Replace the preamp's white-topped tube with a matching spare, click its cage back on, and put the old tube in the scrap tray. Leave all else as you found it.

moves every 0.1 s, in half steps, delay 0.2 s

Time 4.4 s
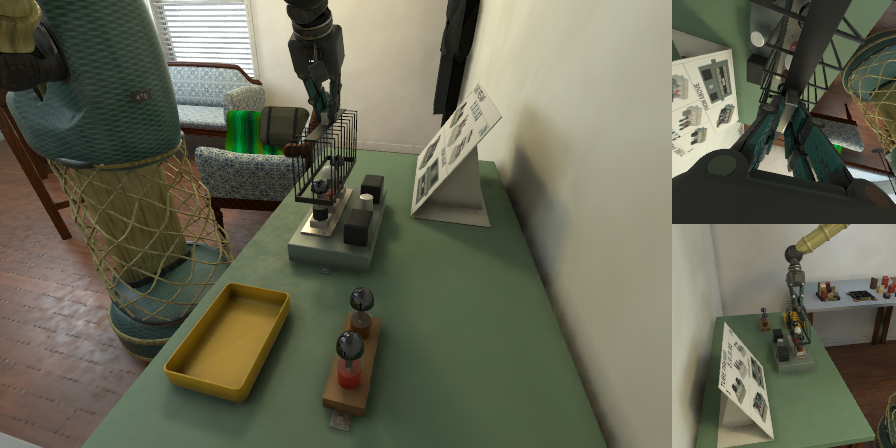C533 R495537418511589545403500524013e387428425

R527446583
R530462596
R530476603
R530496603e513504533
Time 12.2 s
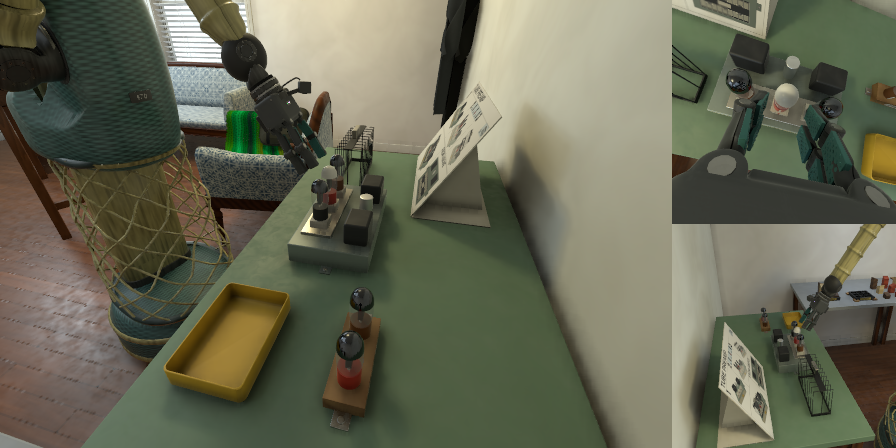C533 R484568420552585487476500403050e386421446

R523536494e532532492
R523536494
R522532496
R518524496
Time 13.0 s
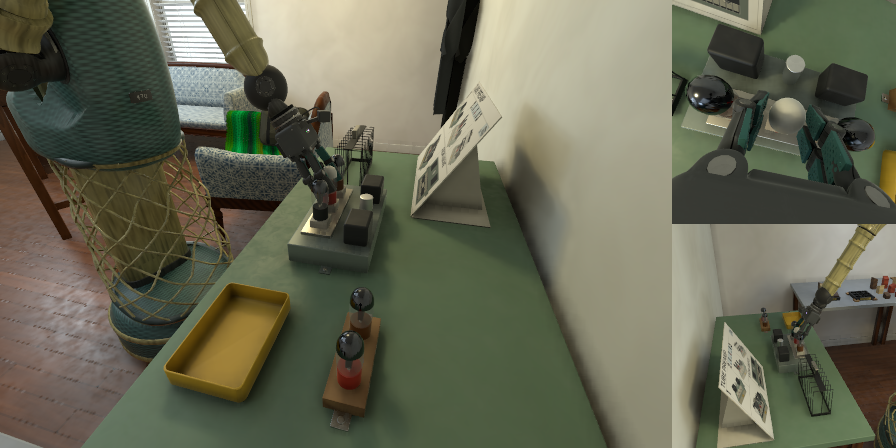C533 R493581418552585487476500403050e398432443

R500500500500500500460
R500500500500500500460
R499500498500500500466
hold
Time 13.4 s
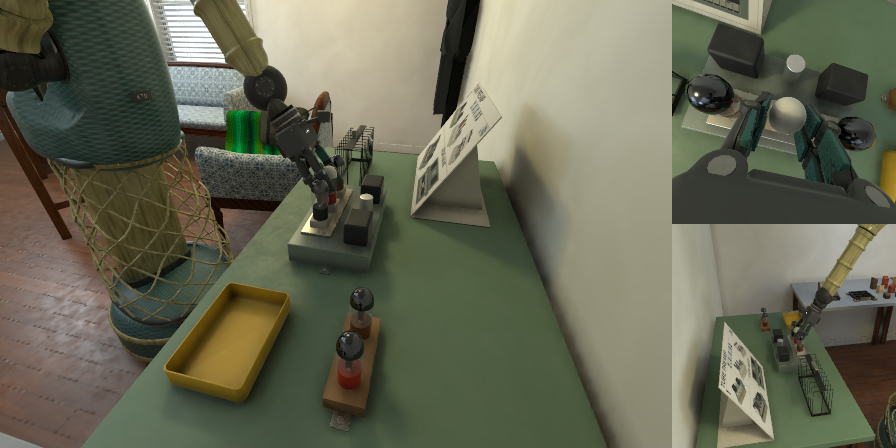C533 R493581419552585488476500403034e398432443

hold
hold
hold
R500476500
R499452498498502501500
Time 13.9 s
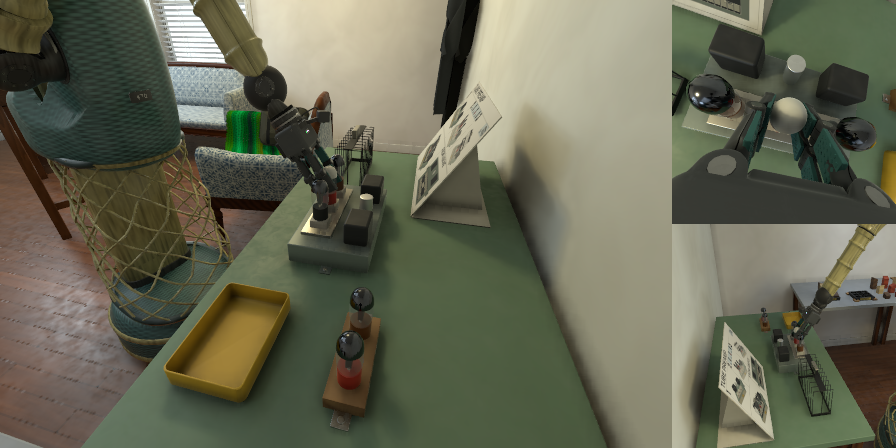C533 R493581418552585488476500403033e398432443

R488436494502506503500
R479434489509510505500
R470440481517516509500
R462450471524522514500
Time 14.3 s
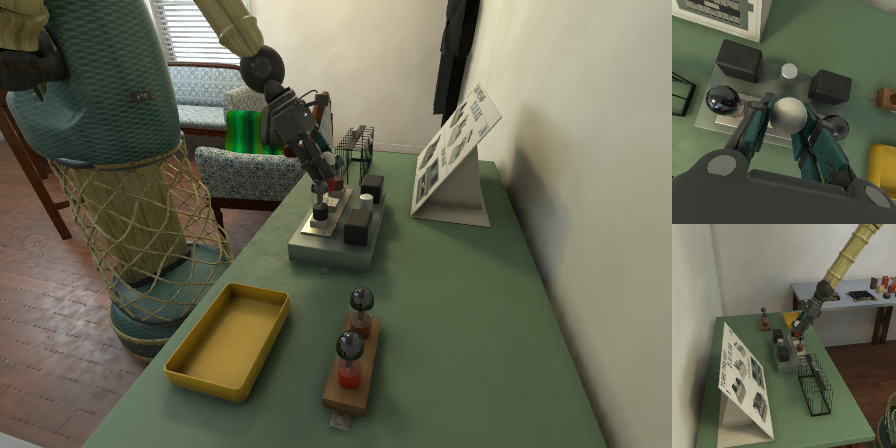C533 R491571418550586487473501404033e392427442

R459464461525524516500
R460474452525526516500
R464486447525526516500
R466494443525526516500
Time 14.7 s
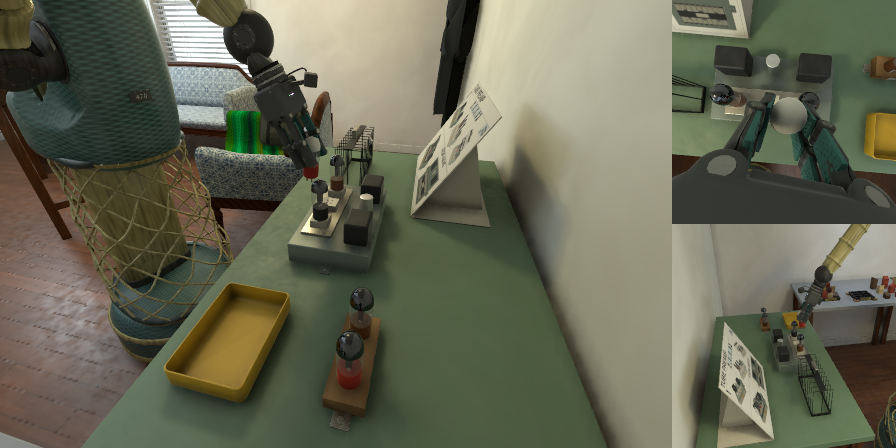C533 R483561411540591494457513411033e379421425

R469504441525526516500
R473512440525526516500
R477516439525526516500
R479520438524526514500
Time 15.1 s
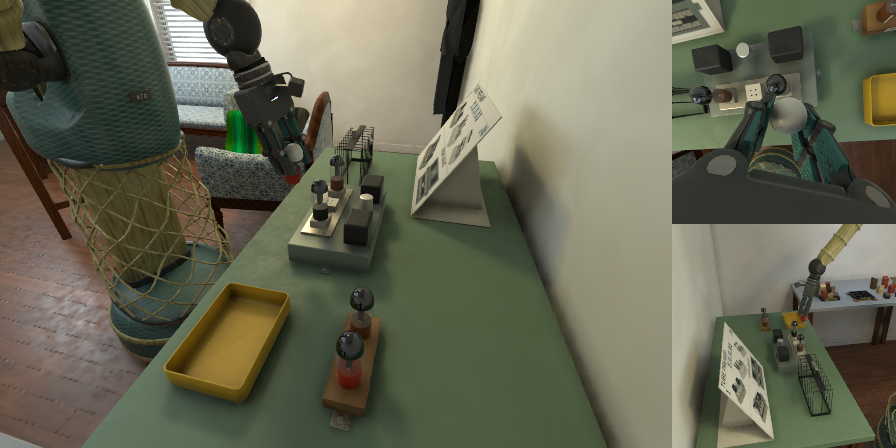C533 R476560398529595505438523424033e370424407

R480522439524526514500e486546427
R482526441524526514500e488550430
R483528440524526514500e493550439
R486528440524526514500
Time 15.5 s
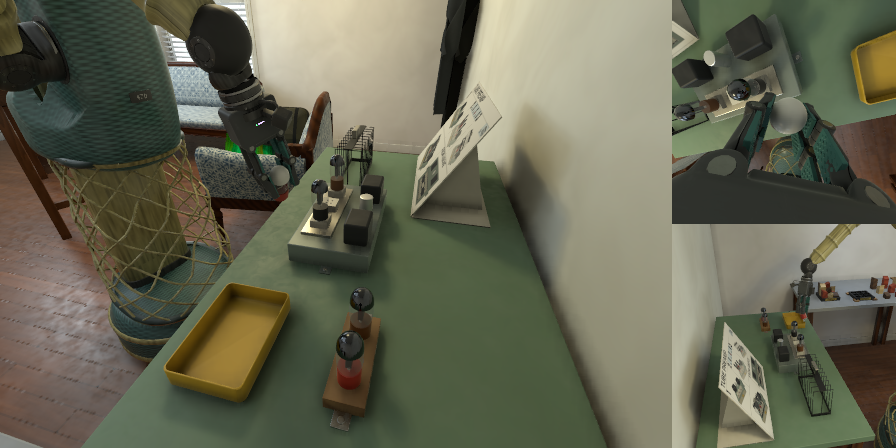C533 R471566383520596519421527446033e366435388

R487528441524526514500
R487528441524526514500
R487530441525524516500
R487530441525526516500
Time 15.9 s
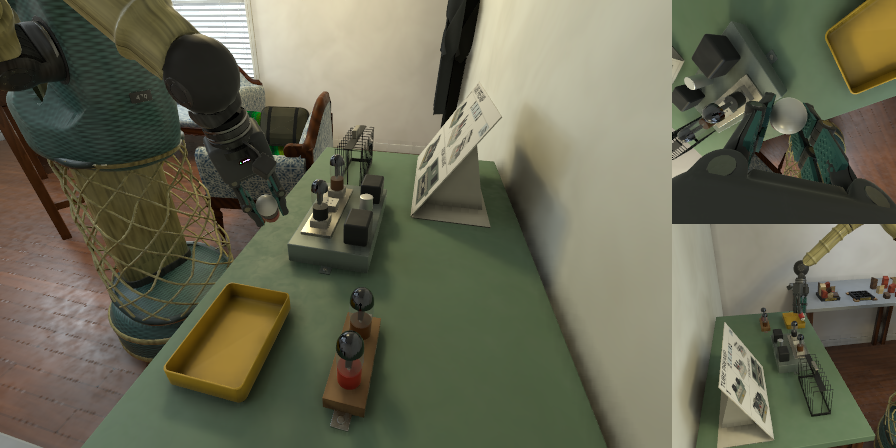C533 R468571372515594531410527465033e365443379

R488530443524526514500
R487528441523526513500
R487530441524526514500
R489530440524526514500
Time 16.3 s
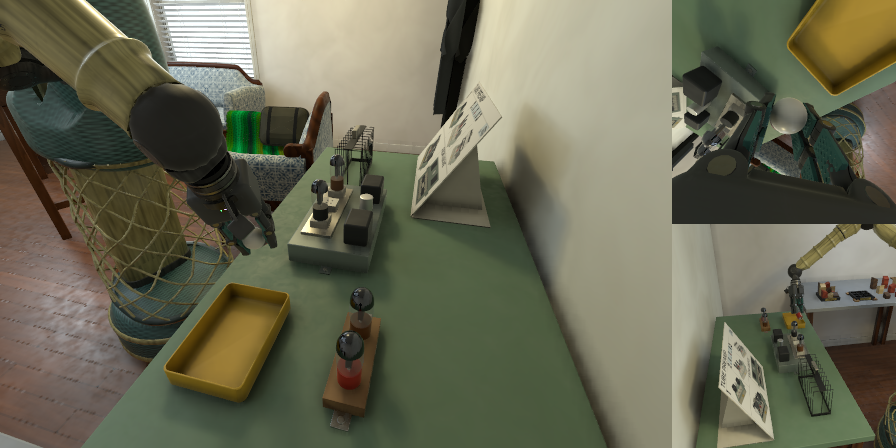C533 R465578358513587547402520490033e366459367

R490530442524526514500
R487528441524526514500
R487528441524524514500
R489528440523524513500
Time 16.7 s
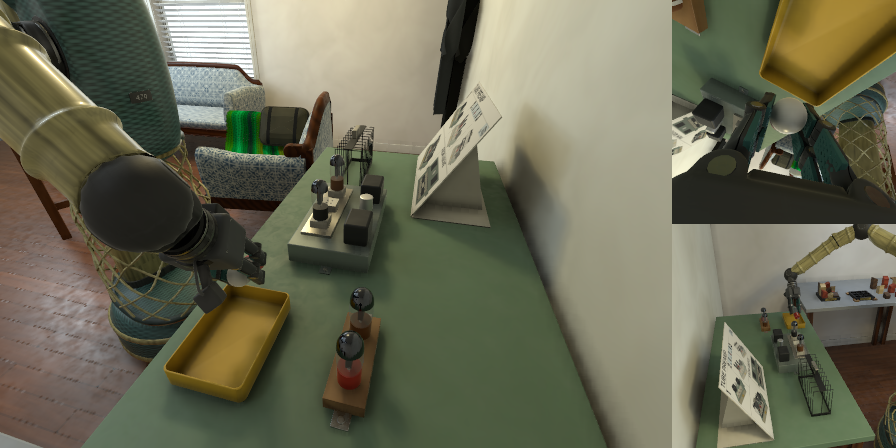C533 R463584346514580559401510510033e366469362

R489526447515516509500
R489522457507508505500
R496510478501504502500
R498502494500502500500
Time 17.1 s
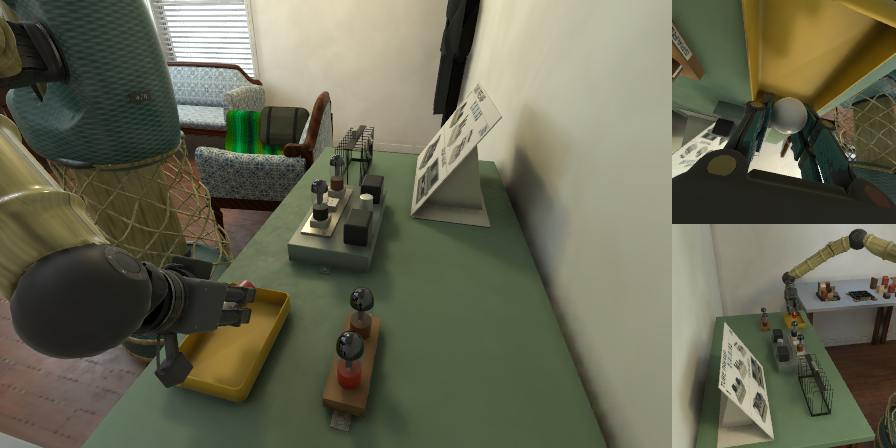C533 R460590334516572567403499524033e366484356

hold
hold
hold
hold
R501498502
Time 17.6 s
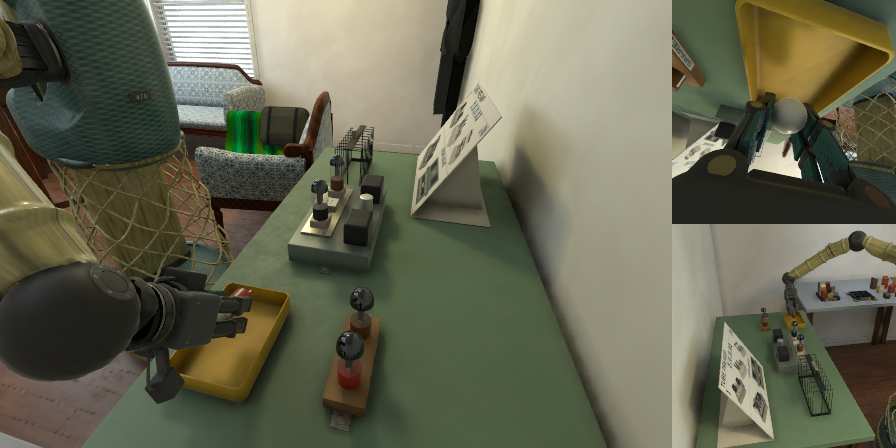C533 R459591332517572567403499526033e366487355

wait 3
R500516503
R500532503
R498540504
R497538502
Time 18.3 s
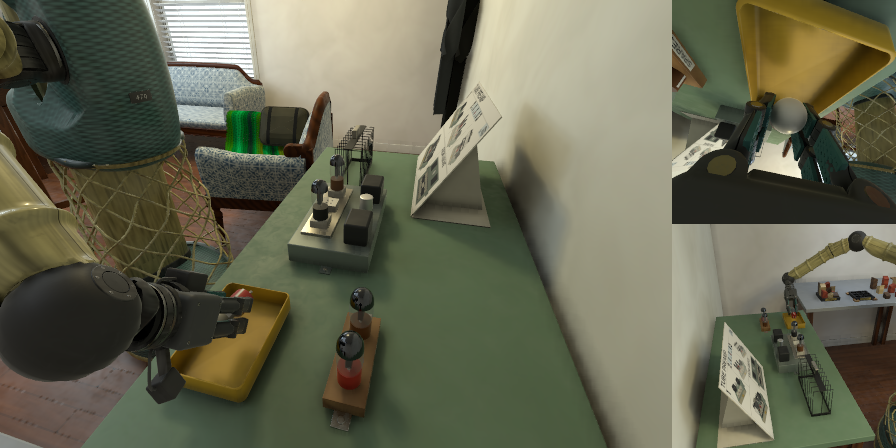C533 R459592332517572567403499525033e367487355

R497530502
R500520503
R501510502
hold
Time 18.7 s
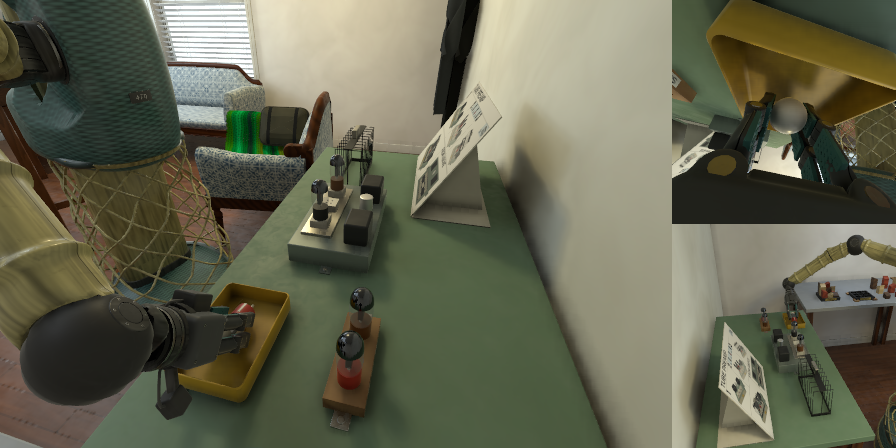C533 R459600333517572567403499525033e368493354

hold
R500500500500500500513
hold
hold
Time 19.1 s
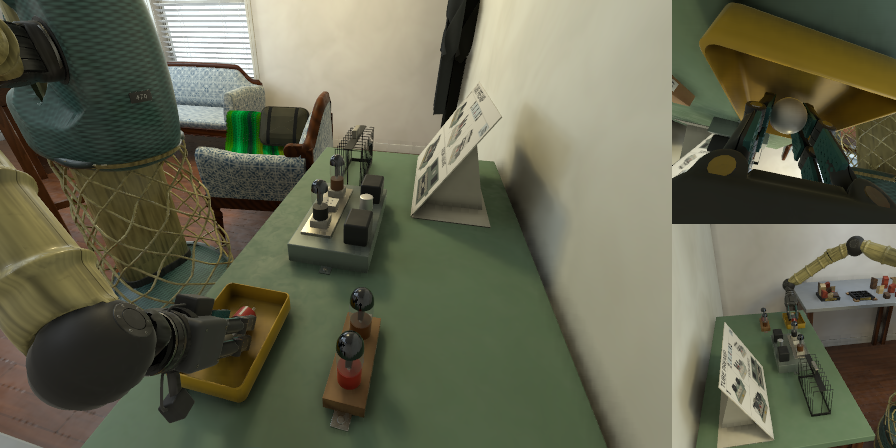C533 R459602333517572567403499525033e368493354

hold
hold
hold
hold
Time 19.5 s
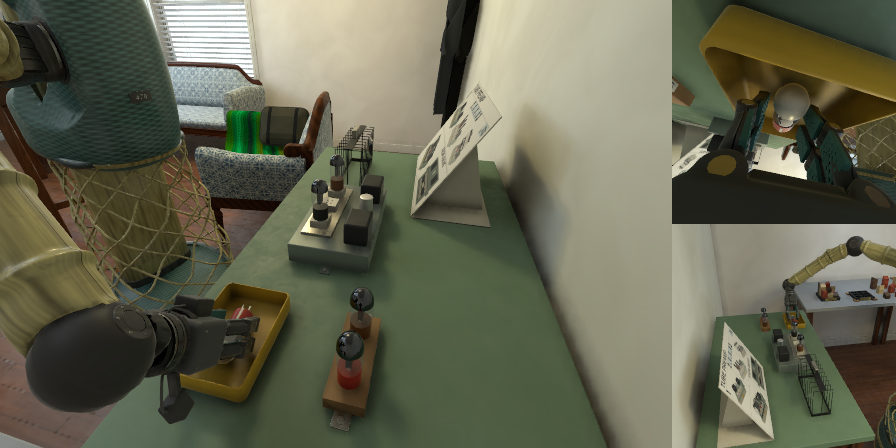C533 R459602333517572568403499525046e368494354

R501474502
R501452502496496498500
R500448500488488494500
R500460500481480489500
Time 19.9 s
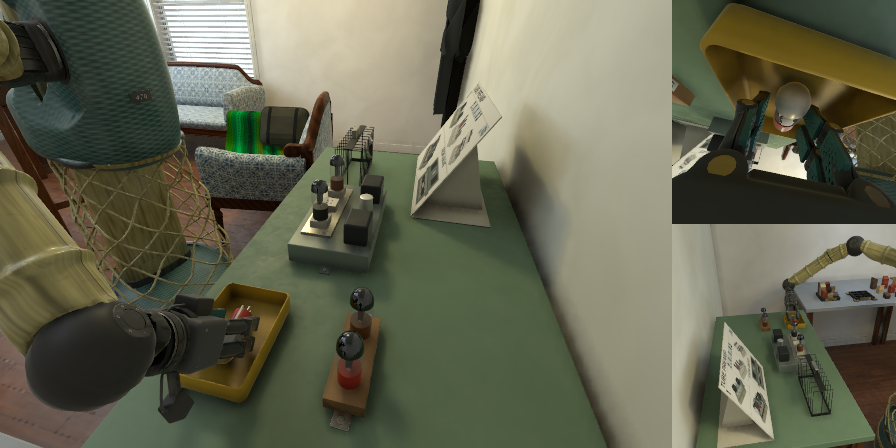C533 R459600333517572568403499525046e368492354

R505468496479476486500e491460507
R508474494476476486503
R514478492476476486500
R517480492476476486500
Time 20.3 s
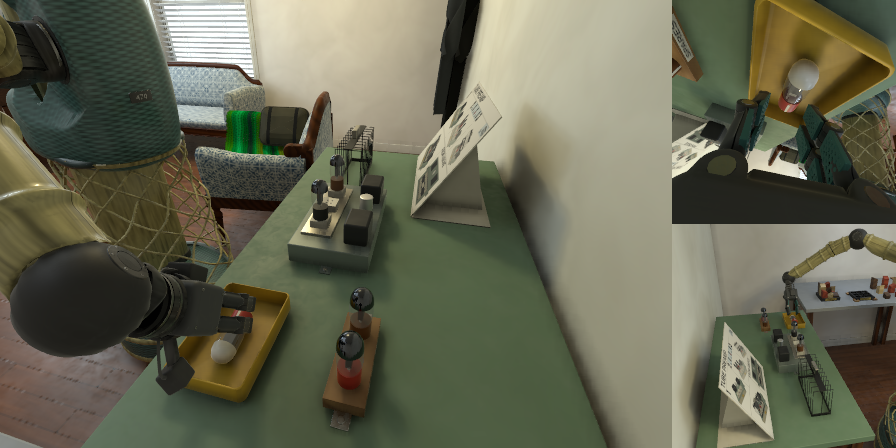C533 R459591332514578561401508512046e366483356

R520482490476476486500
R520484490476476486500
R523486490476476486500
R524490491475476487500
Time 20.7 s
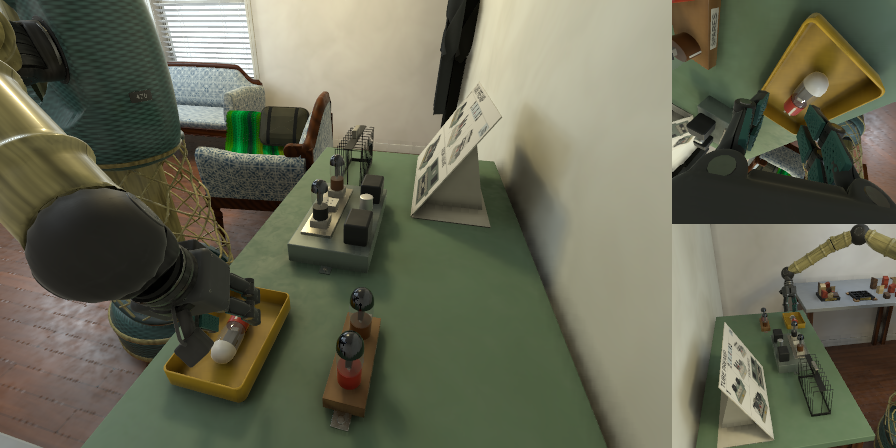C533 R463587330513587548402519492049e367476359

R525490490476478486500
R525490490476478486500
R524490489476476486500
R524492491476476486500
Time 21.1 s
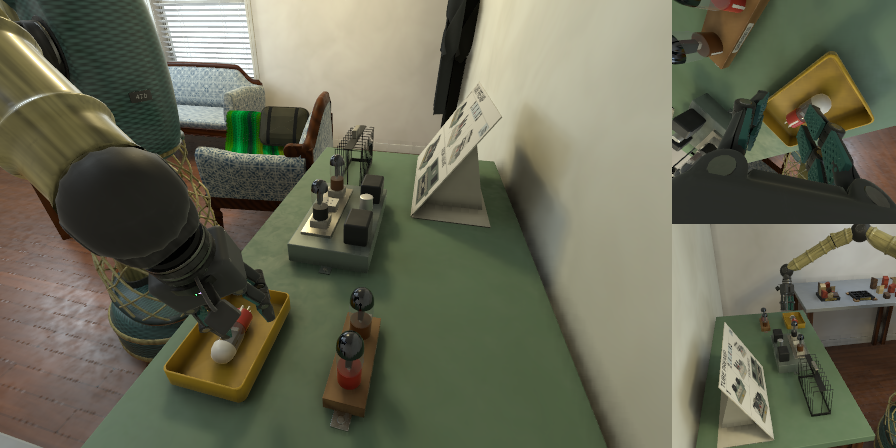C533 R468584327516593533409527468049e369471362

R527494492475476484500
R527494492475476484500
R525492490476476486500
R525494490476476486500
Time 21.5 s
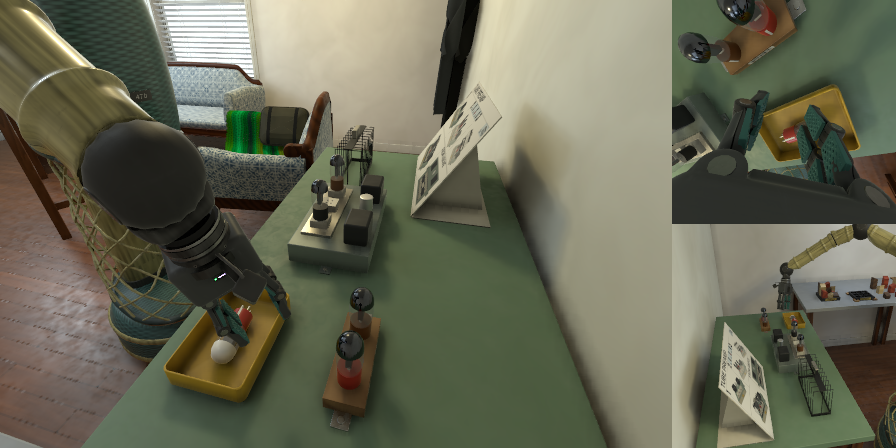C533 R473583325520596521418528450049e369469364

R525496490476478486500
R525496490476478486500
R527494492476476486500
R528494491475476484500
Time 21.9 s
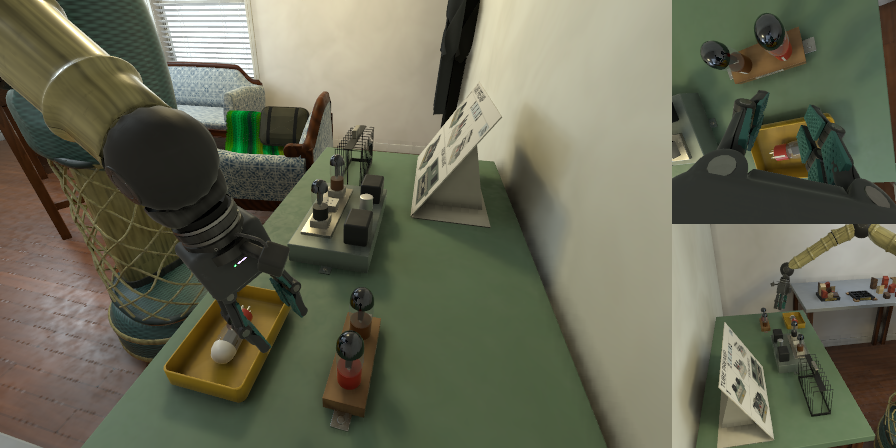C533 R479582323528596508432526431049e370466365

R528496491475476484500
R527496492476476486500
R527496492476476486500
R525496490478478484500
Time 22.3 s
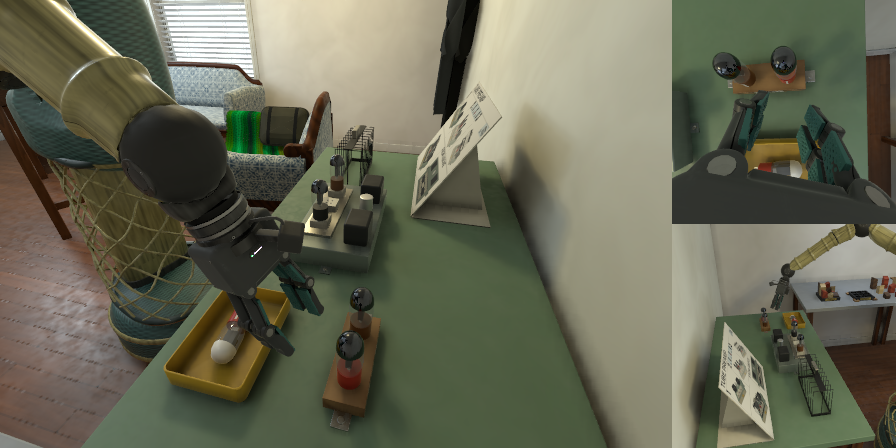C533 R486581320539592496451517414049e369465366

R525498490478478484500
R527498492479478486500
R526498495483484491500
R523500494489490493500
